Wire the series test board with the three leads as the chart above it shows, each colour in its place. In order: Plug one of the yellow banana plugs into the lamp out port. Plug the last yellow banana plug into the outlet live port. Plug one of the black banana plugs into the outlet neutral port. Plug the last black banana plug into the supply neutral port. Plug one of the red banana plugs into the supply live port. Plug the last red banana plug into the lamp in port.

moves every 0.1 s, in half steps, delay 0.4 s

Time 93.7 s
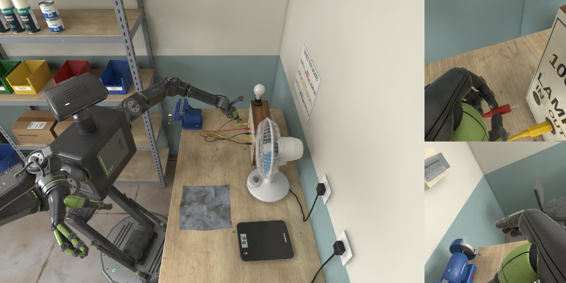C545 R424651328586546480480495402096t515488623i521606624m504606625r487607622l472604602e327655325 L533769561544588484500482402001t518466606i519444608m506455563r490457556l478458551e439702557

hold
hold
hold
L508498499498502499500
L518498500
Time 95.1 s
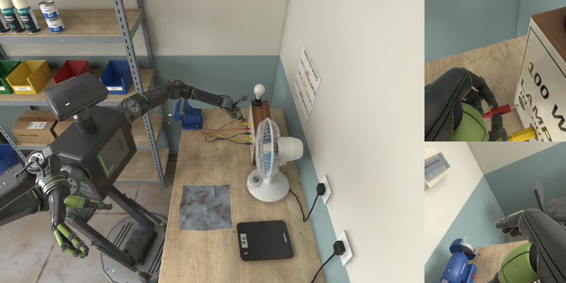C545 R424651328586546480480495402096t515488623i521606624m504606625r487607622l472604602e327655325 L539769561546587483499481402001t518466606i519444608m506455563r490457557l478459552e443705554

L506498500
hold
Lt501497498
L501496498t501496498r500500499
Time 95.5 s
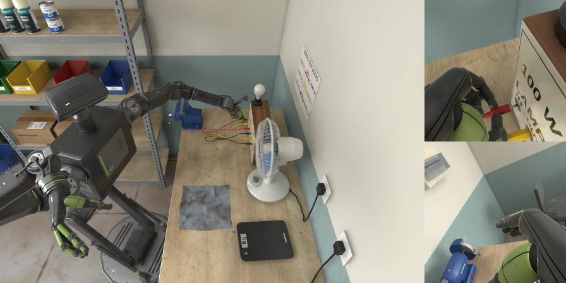C545 R424651328586546480480495402096t515488623i521606624m504606625r487607622l472604602e327655325 L541769560546587483499481402001t518466606i519444608m506455563r490457557l478459552e444706553

Lt501495497i501507496l500499499
Lt501492496i501509495
L503498497t502485492i503516490m500500501r500500501l500500501
L504498495t503478486i505522484r500500501
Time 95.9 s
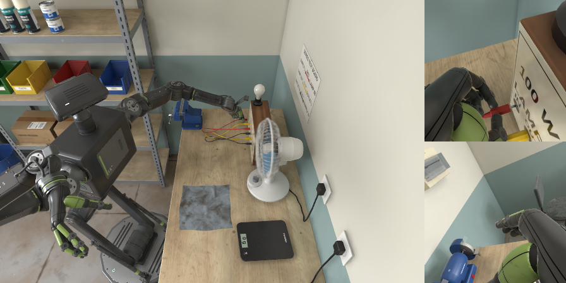C545 R424651328586546480480495402096t515488623i521606624m504606625r487607622l472604602e327655325 L541769561546587483499481402001t518466606i519444608m506455563r490457557l478459552e445707553

L505498497i505522483m500500499l501500500
L505498497t503476485i505523483m500500499r500500499l500500499
L507498495i506523482
L510498495
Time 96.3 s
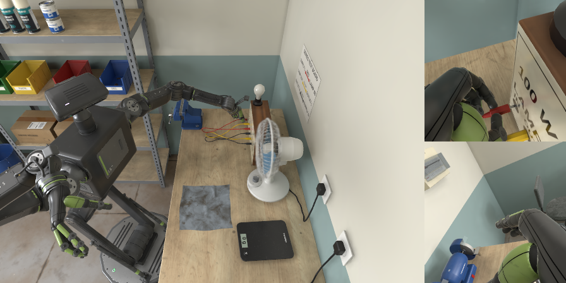C545 R424651328586546480480495402096t515488623i521606624m504606625r487607622l472604602e327655325 L541769560546587483500481402001t518466606i519444608m506455564r490457557l478458552e445707553

L511498494
L511496494
L513496490
L518496489
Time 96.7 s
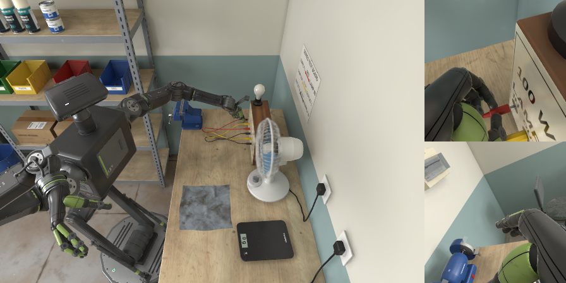C545 R424651328586546480480495402096t515488623i521606624m504606625r487607622l472604602e327655325 L542769560546587483500481402000t518465606i519444608m507455563r490457556l478458551e445707552

L522496490
L528496489
L528496489
hold
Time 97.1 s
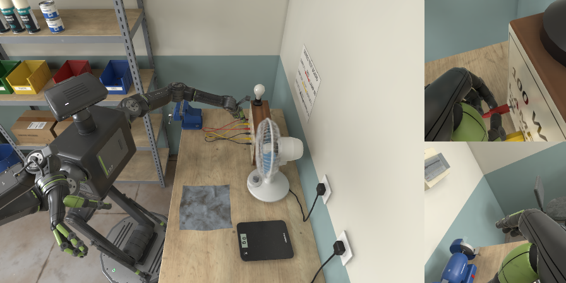C545 R424651329587546480480495402096t515488623i521606624m504606625r487607622l472604602e327655325 L543769560546587483500481402000t517465606i518444608m507455563r490457556l478459551e447708551

L509496492
L500498494
L495498496
L491498498
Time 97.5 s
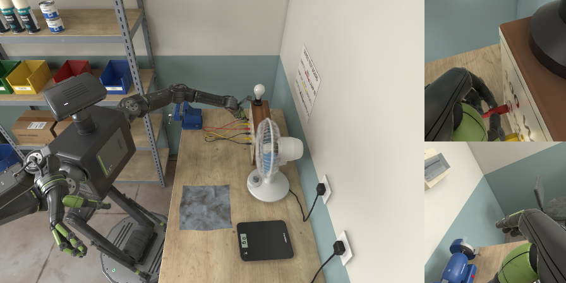C545 R423651329587546480480495402096t515488623i521606624m504606625r487607622l472604602e327655325 L545769560545588484501481402000t516464606i518444609m507455563r490457556l478459551e448709549

L494498498500502500500
hold
hold
hold
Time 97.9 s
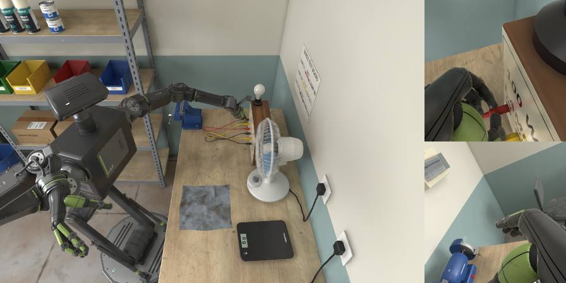C545 R424651329586546480480495402096t515488623i521606624m504606625r487607622l472604602e327655325 L544769560546587483500481402000t517465606i518444609m507455563r490457556l478459551e447708551

Lt501487493i503513492
L500496497t500499500i500501500
Lt500502500i500498500
L500496497t500501500i500499500
L497488497t500502499i500498499
L490476499i500500499
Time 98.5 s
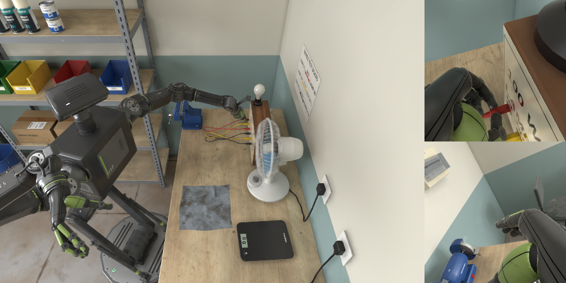C545 R424651328586546480480495402096t515488623i521606624m504606625r487607622l472604602e327655325 L544769560546587483499481402000t518465606i518444609m507455563r490457556l478459551e447708551

L479460500t500507501i499491499m500501504r500501502l501501503
L467448501500502500500t500504501i499491499m500501507r500503503l500501503
L452442498501506496500t499513501i498482499m500502507r500502506l501503504
L437444493505510491500t497516508i497480508m500500506r500501504l501501505
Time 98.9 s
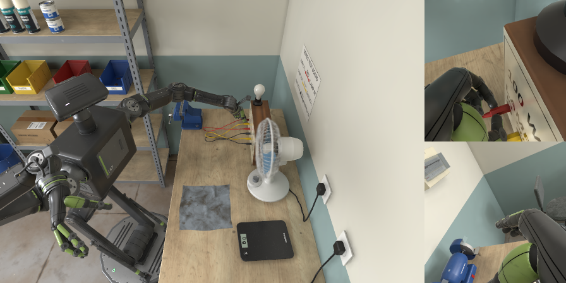C545 R424651328586546480480495402096t515488623i521606624m504606625r487607622l472604602e327655325 L544769560546587483499481402003t518467606i518442609m506455563r490457556l478459551e447708551

L424446485509516489500t496516508m500500504r500500503
L415446477510522488500t497511506i499492506r500500502
L410450470510524485500t498505502i500499502m500500502r500500502l500500502e411408527
L408454466510526482500r500500502e410412515
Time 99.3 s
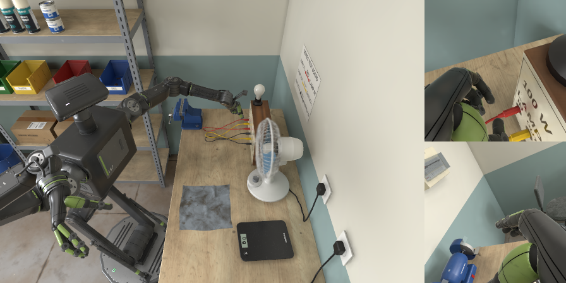C545 R424651328586546480480495402096t515488623i521606624m504606625r487607622l472604602e327655325 L537759560547587482497482402015t517474607i517431608m506457569r490460560l478460554e440701557

L418460469510526482500t501500500r500500502
L433468474507524485500r500500502
L452478480505518488500
L469484487502512491500
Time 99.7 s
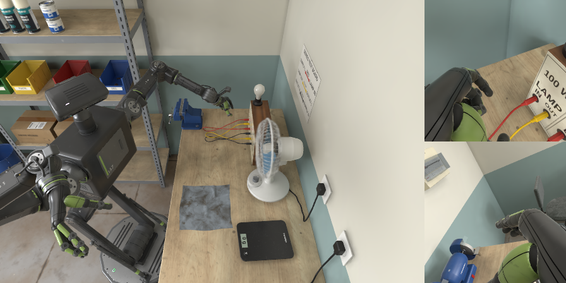C545 R424651329586546480480495402096t515488623i521606624m504606625r487607622l472604602e327655325 L520747556553583482481490402039t514490615i515415616m506457573r490460563l479461558e422682565

L485492493501508496500
hold
hold
hold
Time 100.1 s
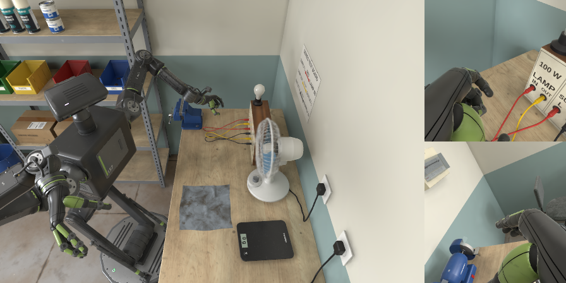C545 R424651328586546480480495402096t515488623i521606624m504606625r487607622l472604602e327655325 L504740550559577477464500407039t515490615i515416617m506457574r490460566l479461559e405668566

hold
hold
L503498500
hold
L501500498
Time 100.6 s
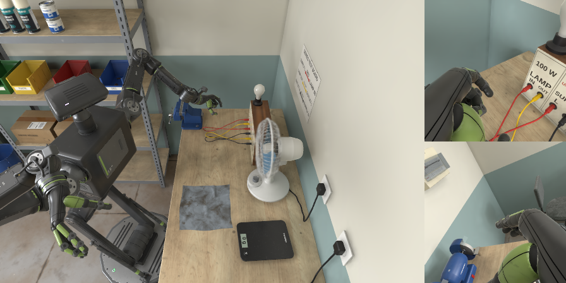C545 R424651328586546480480495402096t515488623i521606624m504606625r487607622l472604602e327655325 L503739549559577475462500408039t515490615i515416617m506457574r490460566l479461559e404668566

hold
hold
hold
hold
hold
